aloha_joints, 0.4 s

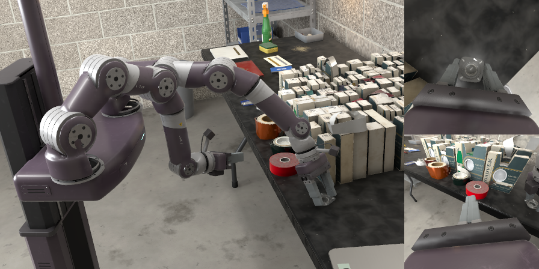R joints -52 51 52 73 6 -71 166, 409 219 948, 67 70 -27, 75 -63 23, 0. L joints -3 90 -10 56 34 27 115, 668 106 866, 33 -27 -91, -63 -78 0, 55. Torso joints 825. Camera 585 -1195 1708, -18 89 -42, 98 15 -11
[-0.045, 1.565, -0.169, 0.986, 0.591, 0.465, 2.015, 0.58, -0.904, 0.892, 0.911, 1.281, 0.099, -1.243, 2.894, 0.00, 0.825]

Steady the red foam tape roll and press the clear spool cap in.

[-0.036, 1.469, -0.148, 1.098, 0.619, 0.422, 2.017, 0.54, -0.904, 0.892, 0.911, 1.281, 0.099, -1.244, 2.894, 0.00, 0.825]
